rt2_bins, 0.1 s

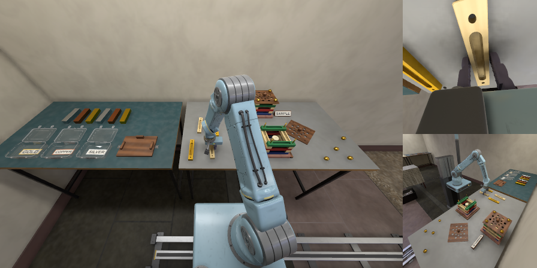R 517 135 16, 0 0 -100, 2 -100 0, 33. Base. Camera 18 184 713, 66 0 -75, 0 -100 0

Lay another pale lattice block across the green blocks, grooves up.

0 128 128 128 128 128 128 184 128 128 128
